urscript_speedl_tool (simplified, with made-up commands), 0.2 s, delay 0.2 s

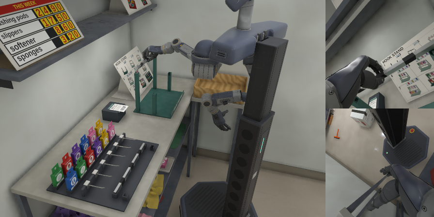R 440 966 1491, 68 43 59, 8 76 -65, 96, tips 15 -12 123, 21 106 124, 4 106 125, -13 107 122, -28 104 102. L -92 635 1705, -49 86 13, 82 51 -26, 7, tips 15 -39 124, 24 -61 125, 6 -62 124, -10 -43 56, -22 -42 51. Base. Camera 944, 1 51 86, 100 -1 0

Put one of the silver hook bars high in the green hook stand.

right: speedl(in_tool([0.000, 0.000, 0.000, 0.00, 0.00, 0.00]), a=5)
right: rq_move(0)
right: set_thumb([0.000, 0.000, 0.000])
right: set_index([0.000, 0.000, 0.000])
right: set_middle([0.000, 0.000, 0.000])
right: set_ring([0.000, 0.000, 0.000])
right: set_little([0.000, 0.000, 0.000])
left: speedl(in_tool([0.002, 0.009, 0.010, -0.21, 0.06, -0.04]), a=5)
left: rq_move(255)
left: set_thumb([0.000, 0.000, 0.000])
left: set_index([0.000, 0.000, 0.000])
left: set_middle([0.000, 0.000, 0.000])
left: set_ring([0.000, 0.000, 0.000])
left: set_little([0.000, 0.000, 0.000])
set_base([0.000, 0.000, 0.00])
